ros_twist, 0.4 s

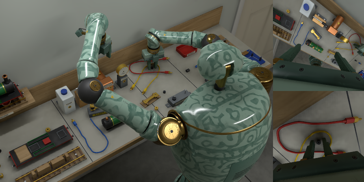R 614 -80 14, -1 0 -100, -22 -97 1, 26. L 505 284 317, 0 0 -100, 35 -94 0, 110. Base. Camera -502 758 1380, 55 -37 -75, -53 -85 2

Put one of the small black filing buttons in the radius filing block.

right_twist: {linear: {x: -0.001, y: -0.001, z: 0.002}, angular: {x: 0.00, y: 0.00, z: 0.00}}
right_gripper: {position: 0.000}
left_twist: {linear: {x: 0.000, y: 0.000, z: 0.000}, angular: {x: 0.00, y: 0.00, z: 0.00}}
left_gripper: {position: 0.110}
cmd_vel: {linear: {x: 0.000, y: 0.000}, angular: {z: 0.000}}
